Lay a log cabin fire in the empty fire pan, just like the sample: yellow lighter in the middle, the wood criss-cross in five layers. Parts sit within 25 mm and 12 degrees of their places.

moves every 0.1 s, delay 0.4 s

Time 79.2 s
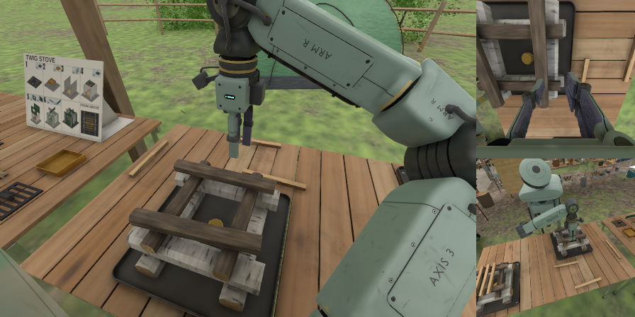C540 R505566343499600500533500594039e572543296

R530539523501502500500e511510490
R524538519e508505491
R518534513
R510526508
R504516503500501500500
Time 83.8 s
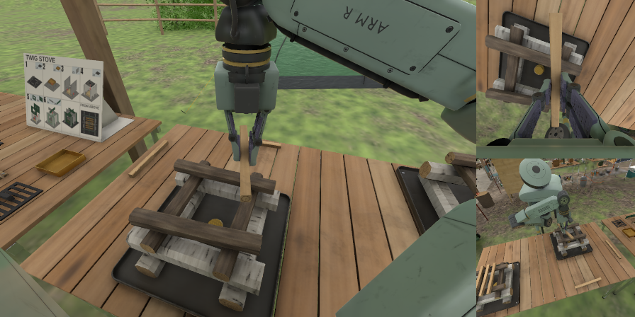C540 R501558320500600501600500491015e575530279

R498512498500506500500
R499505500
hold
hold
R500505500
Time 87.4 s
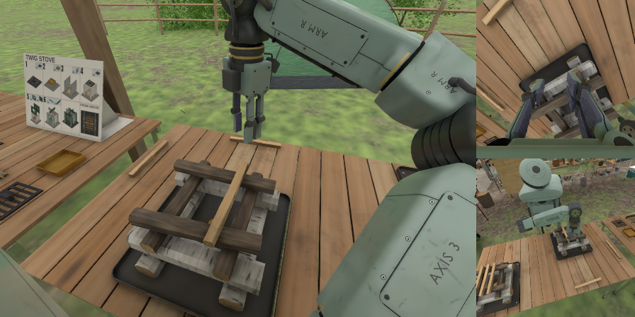C540 R506564356500600499557499418040e565533296

R509521544502519499500
R509521544502519500500
R510522543501519500500
R509524543501519500500
R508526542501519499500
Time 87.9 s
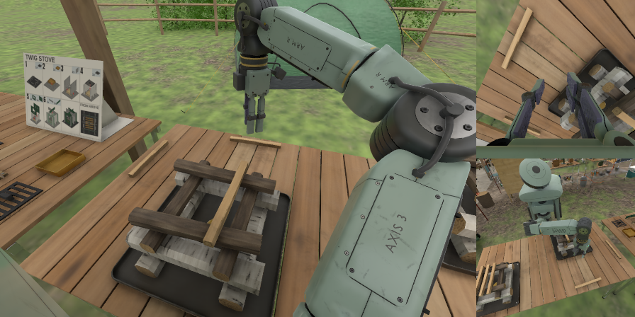C540 R511574380500600499525499403040e557537307

R508527539501519499500
R507528534501517500500
R506527527501515500500
R504522517501511499500
R502514508501506499500
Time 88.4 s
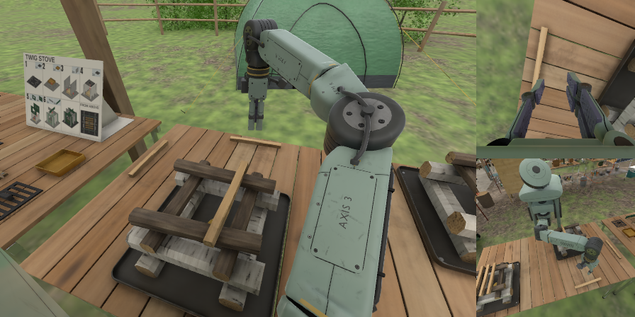C540 R516587402500600499489499401040e545546320

R500507503
R500502501501501500500
R500501500
hold
R500501500
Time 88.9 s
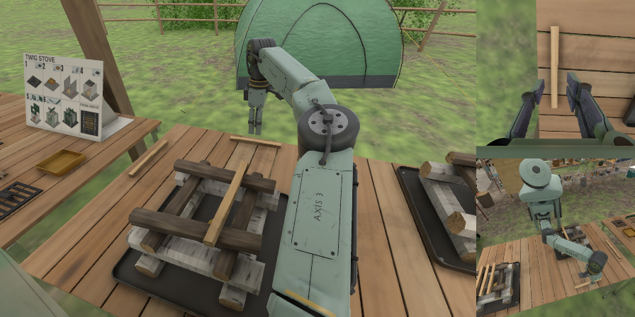C540 R518596411500600500473500404040e539552325

R500508501
R500517501
R500526501
R500529500500500500460
R500523500
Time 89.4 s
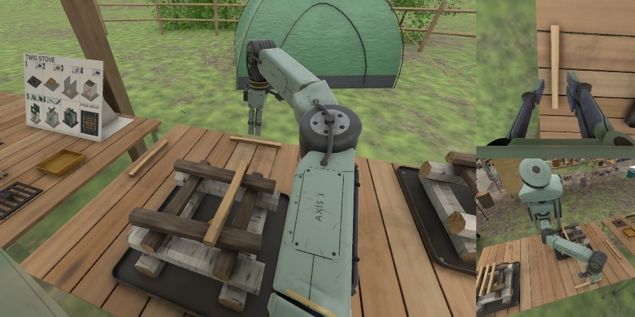C540 R518598411500600500472500404040e540552325

R500515500
R500506500
hold
hold
hold
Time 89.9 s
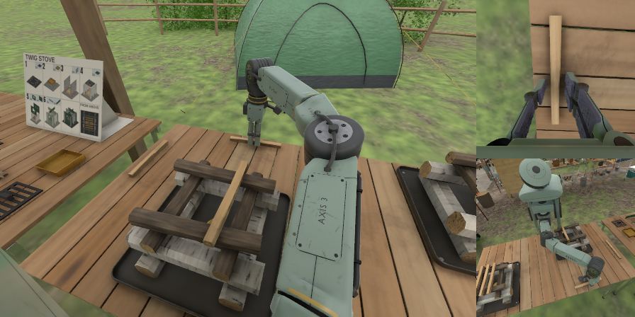C540 R518610411500600500472500404026e544557325

hold
R500493499
R499484496500498500500
R496472488500492500500
R493465480500487500500
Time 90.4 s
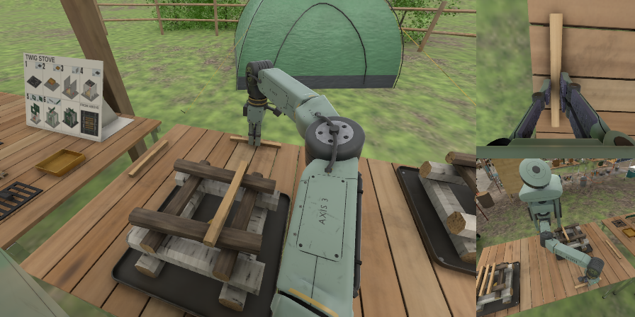C540 R518610411500600500472500404015e544558325

R491463472500484500500
R490466467499483500500
R488468462499482500500
R487471461499481500500
R488473461499481500500
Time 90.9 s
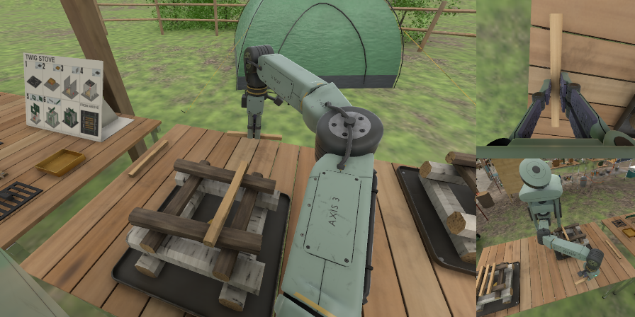C540 R515596403500600501489501401015e548549319

R487474460499482501500e515488482
R486475458499482501500e514490483
R487477458499482500500e511492486
R486477457499481500500e512501491
R486477457499481500500e510503493
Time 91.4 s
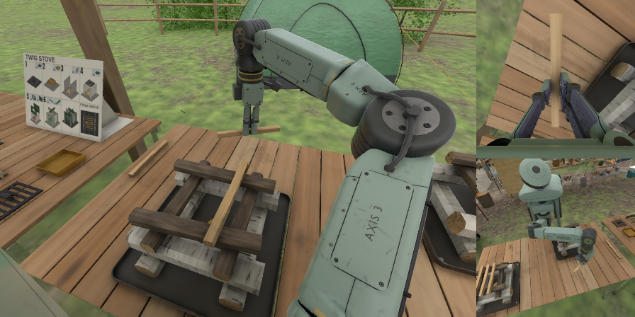C540 R508580381500600501524501403015e558539308

R487479458498482500500e507498492
R486480457498482500500e506495490
R486481457499482500500e505495491
R486482456499482500500e504496492
R485483455499482501500e503496494
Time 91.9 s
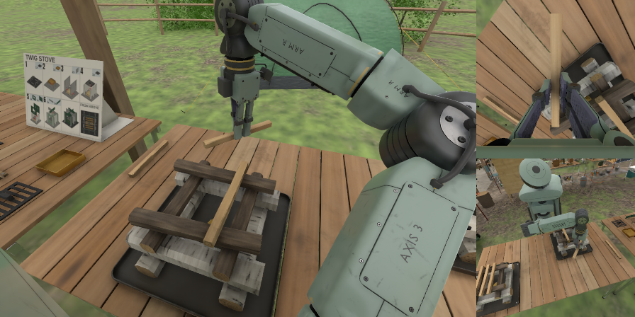C540 R500567358500600501556500417015e564537301

R485486455499482500500e502497496
R485493454499482500500
R485500455498482500500
R488510464498483501500
R491519474499485501500
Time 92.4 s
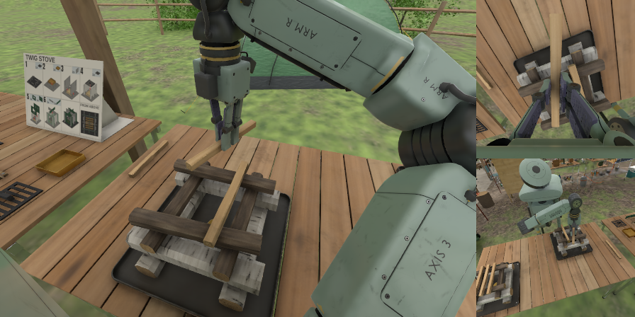C540 R492558334501600501581500441015e566535297

R495520485499490501500
R498514494499494500500e503505500
R499507499e502500497
hold
hold
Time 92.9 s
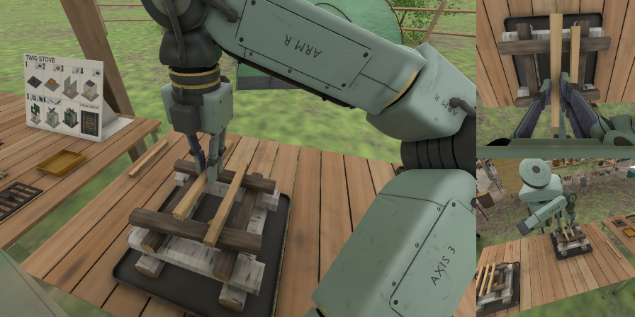C540 R487564317500600501594500466015e568538297

hold
R500505501
R500511501
R500514500
R500515500
R500512500
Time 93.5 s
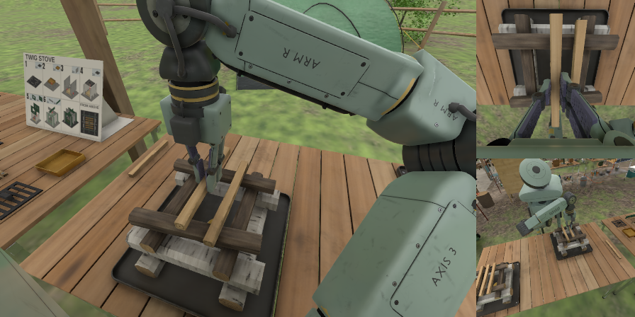C540 R486566316500600500595500468015e568538297

R500508500
hold
hold
hold
R500500500500500500511
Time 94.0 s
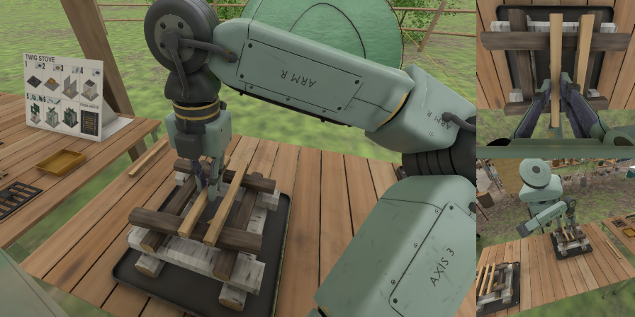C540 R486573316500600500595500468015e570540297

hold
hold
hold
hold
hold
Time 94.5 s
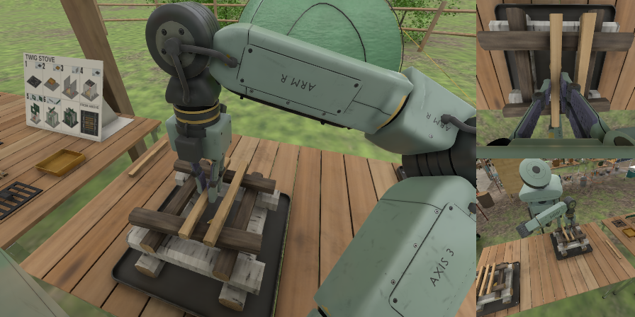C540 R486573317500600500595500468019e570540297

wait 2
R500493500
R499484501
R495472506
R489466513500500500514e481484508
R479475523
R470489533
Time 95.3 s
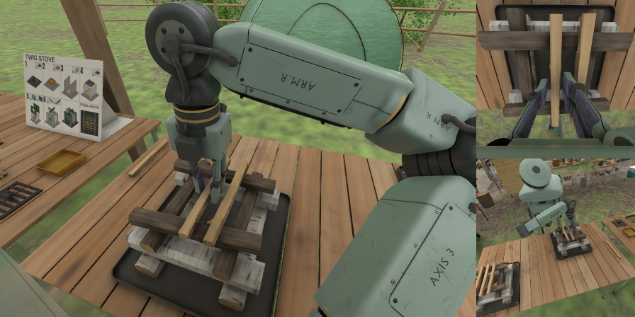C540 R486571317500600500595500468026e569539297

R466500538
R466507538
R467512538e467504524
R466515539501499501500
R466517538
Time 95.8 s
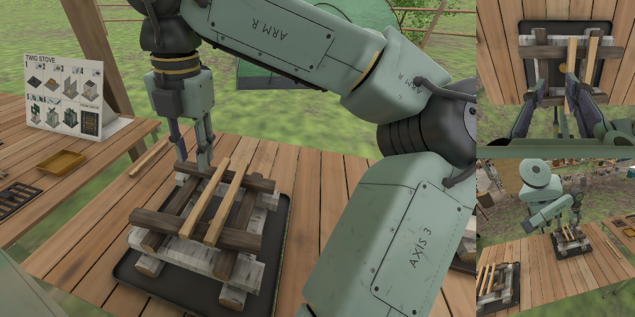C540 R476560329500600499595499468040e554531305

R468518536
R467519537
R467520537
R468521536
R469522535
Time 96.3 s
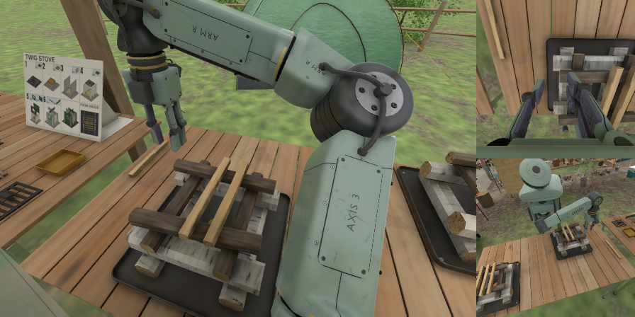C540 R458566349500600499595500469040e535534317

R468524536
R469524535
R470526534
R471528533
R474529529
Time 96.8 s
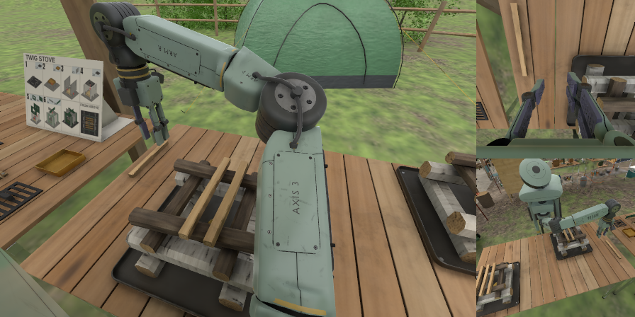C540 R441577369500600499595500469040e513541326

R479528523
R488523513
R495516506
R498508503
hold
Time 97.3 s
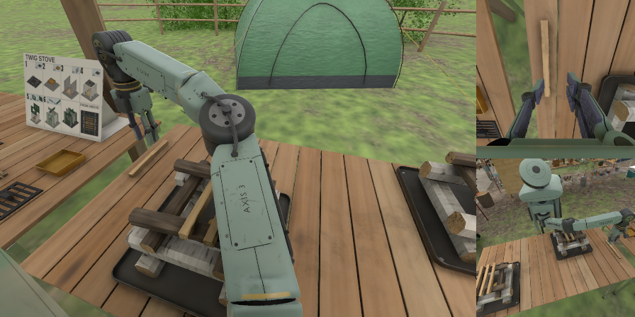C540 R426591386500600499595500469040e491552328

hold
hold
R499509500
R499518500
R499526500
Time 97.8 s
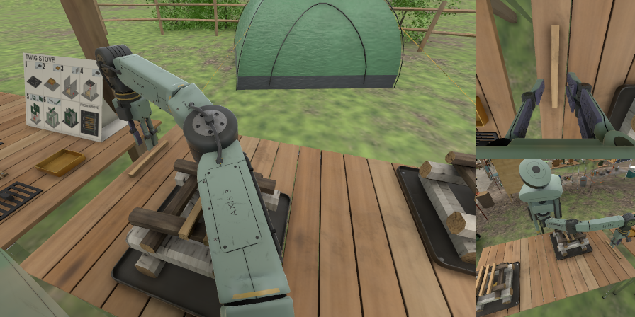C540 R424596389500600500595500469040e489554329

R500530501500500500460
R501529502
R499500502
hold
hold
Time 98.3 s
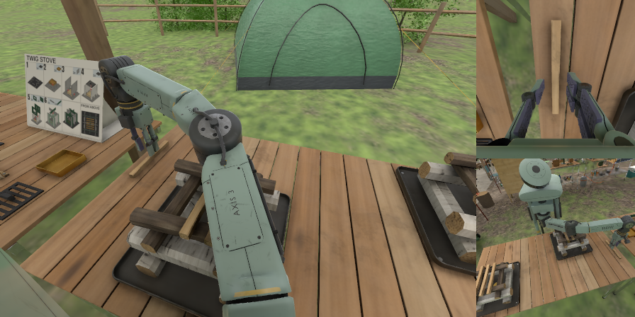C540 R423605389500600501595501469039e492558332

R499504501500500500500
hold
R501501501
R502497501
R503495500
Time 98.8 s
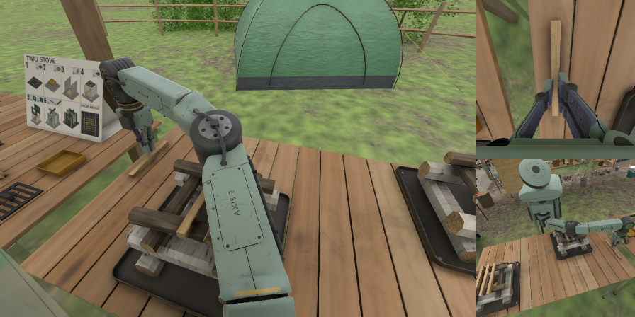C540 R423603389499600501595501469000e491557331

R503494499
hold
hold
hold
hold
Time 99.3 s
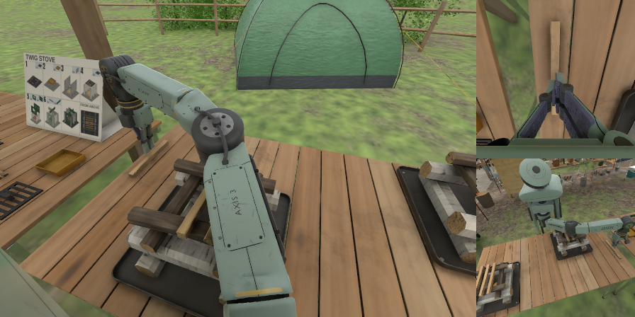C540 R424601388499600501595501469000e492556330

R500499500
R500495500e500495500
R500488500e500488500
R500481500e500481500
R500476500e499478499
R500475500e499477499
R500478499e500479500
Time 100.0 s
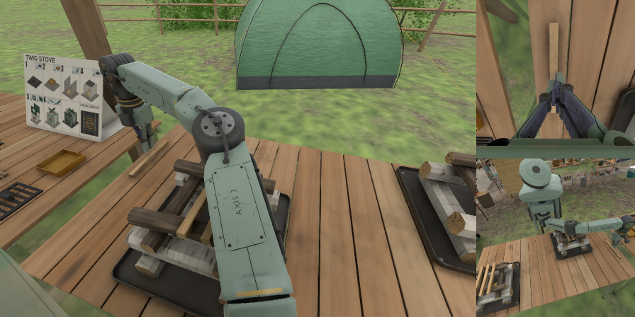C540 R424601388499600500595501469000e492554330

R500479500e500479500
R500480500e500480500
R500484500e501482501
R500493500e502488502
hold
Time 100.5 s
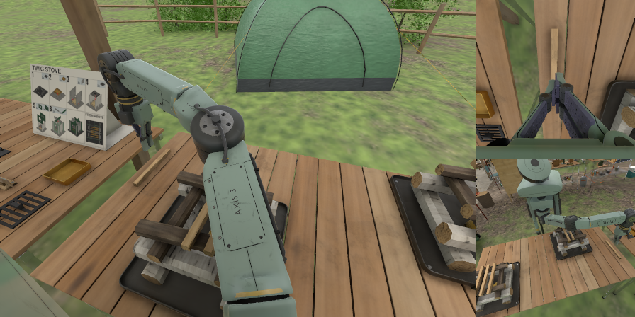C540 R424599388499600501595501469000e492553330

hold
hold
hold
hold
Re499494498
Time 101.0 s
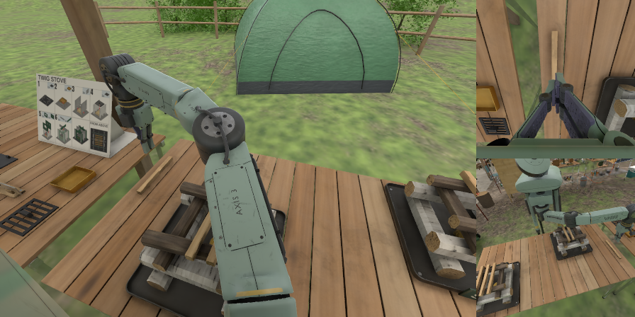C540 R424602388500600500595501469000e493556330

Re499487495
Re497483494
Re496482493
Re495483492
Re494484492
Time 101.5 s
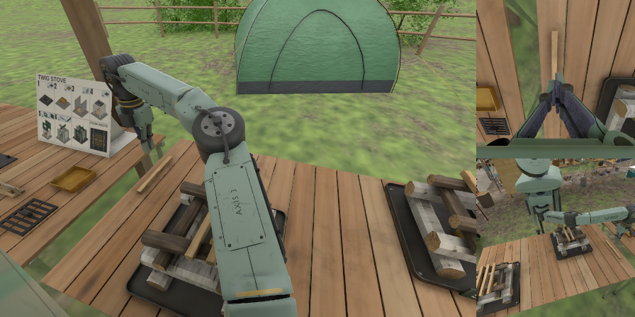C540 R425601388500600501595501469000e492553329

R500499500e494485492
Re493486491
Re491486491
Re492488491
hold
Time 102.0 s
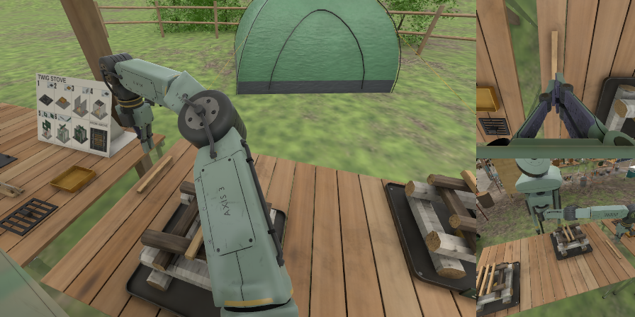C540 R425601388500600501595501469000e489544325

hold
hold
R498504500500500500540
R497509501500500499500
R497518501e501513507
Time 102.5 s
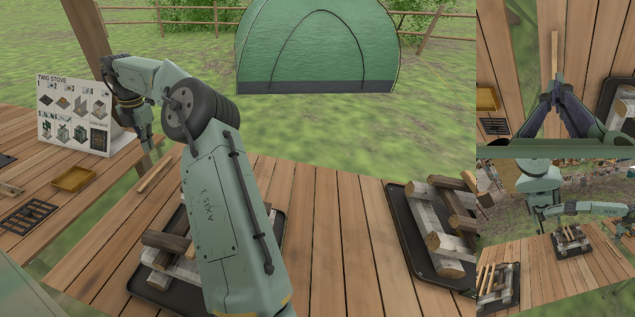C540 R424601388499600501595501469000e486539322

R499525501e508517511
R500528501e510517511
R500524500e508515509
R500517499e505511507
R500510500e503508505
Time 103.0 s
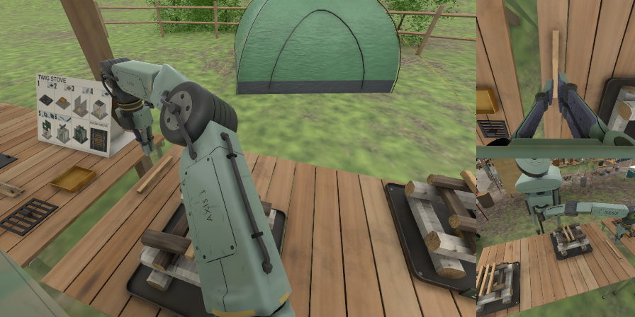C540 R423607389500600500595500469016e487544325

R500505500e502504502
Re500501501
hold
hold
R500508500
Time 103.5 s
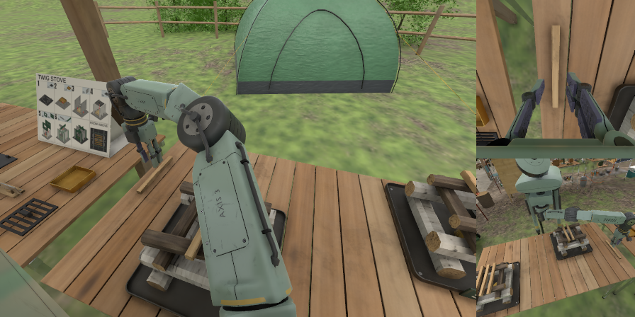C540 R423616389500600500595500469040e490550328

R500518500e504513506
R500526500
R500529500499500500460
R500523500
R500515500
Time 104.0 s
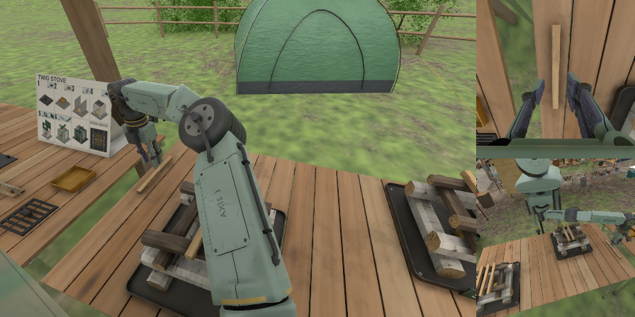C540 R423619389500600501595500469040e491552329

R501506500
hold
hold
hold
hold
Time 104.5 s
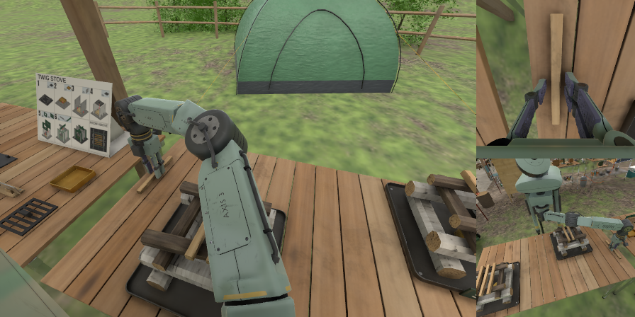C540 R423630388500600499595499469025e491557330

R500493500
R501483498
R505470493
R510460487e520481497
R515458480e531485499
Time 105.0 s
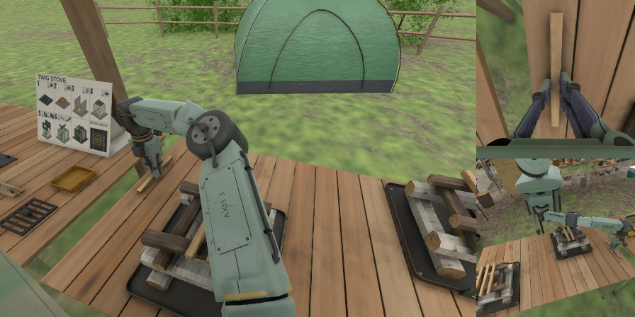C540 R424630389500600500595499469015e491557330

R520461475e538490500
R524464470e543495500
R527468467e543500499
R528473465e541497496
R529476464e539498495
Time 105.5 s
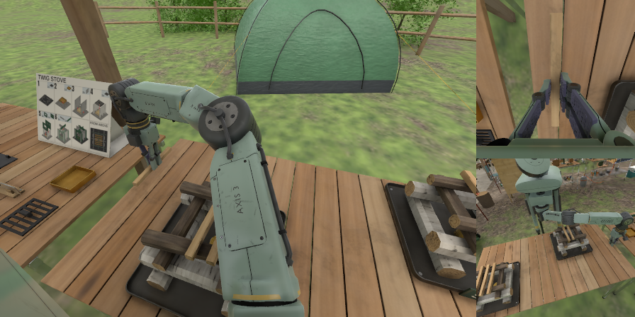C540 R429612382500600501595500469015e505548329

R530478462e538497492
R531480461
R530481461
R530483460e535498487
R532484459e535507489
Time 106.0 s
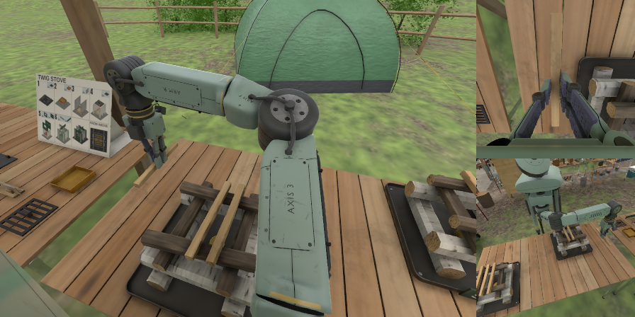C540 R444595363500600501595500469015e528546326

R533486460e534504486
R532488460e533498481
R531490460e533498479
R529496462499501500500e530502481
R524503469
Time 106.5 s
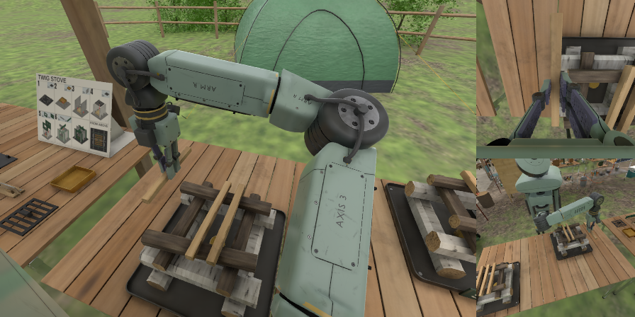C540 R460585341500600501595501469015e548544317

R515509480
R507511491
R502507497
hold
hold
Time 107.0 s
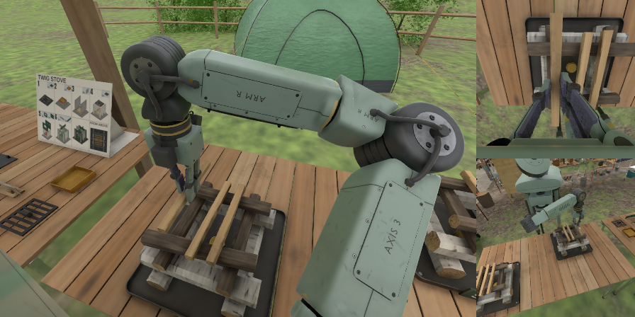C540 R475583322500600501595501468015e562545308

hold
R500505500
R500510499
R500515499
R500516500
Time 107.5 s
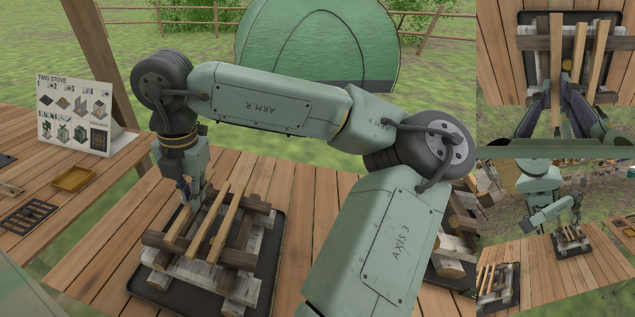C540 R476586320500600500595500468015e563546308

R500512500
R500507500
hold
hold
hold
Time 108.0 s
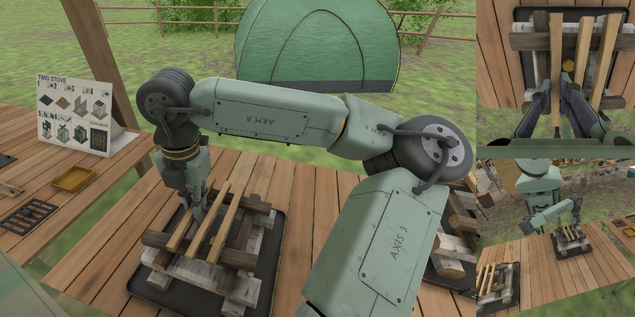C540 R476593320500600500595500468015e564548308

R500500500500500500511
hold
hold
hold
hold
hold
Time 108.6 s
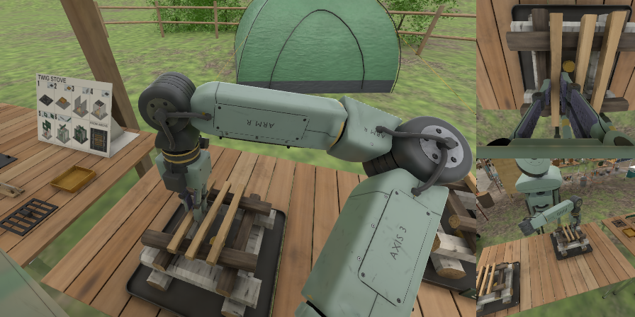C540 R476593320500600500595500468020e564549308

R500494500
R500486500
R500476500
R500467499500500500534e495489498
R501461497
R503462494
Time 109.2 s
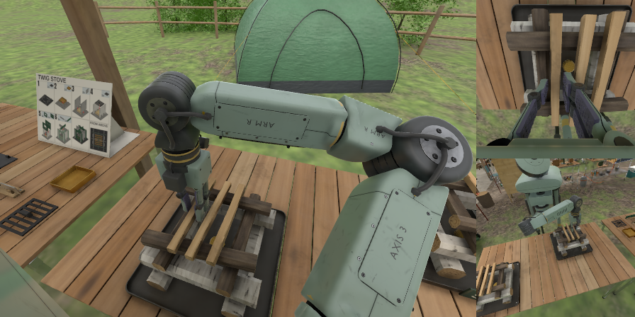C540 R476592320500600500595500468026e564547308

R505466490
R505473488
R504482490
R504491493
R502496496
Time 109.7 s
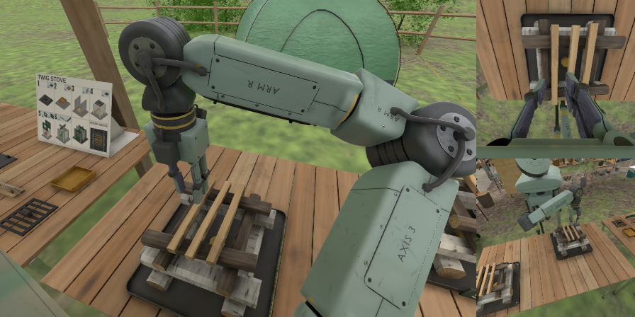C540 R477573318500600500595501468042e562539304

hold
hold
hold
hold
hold
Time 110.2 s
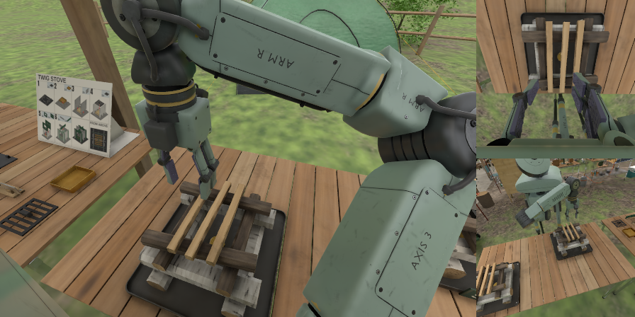C540 R479566314500600500595500468060e562537302

hold
hold
hold
hold
hold
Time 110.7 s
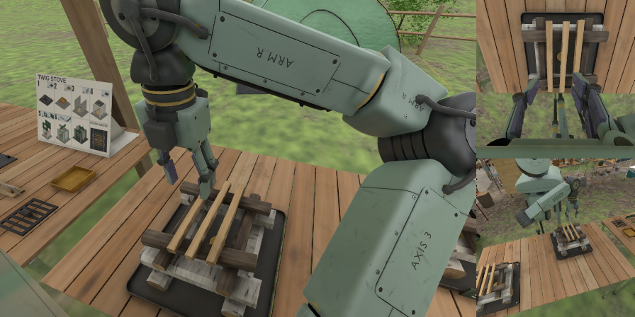C540 R479566314500600500595500468060e562537302

hold
hold
hold
hold
hold
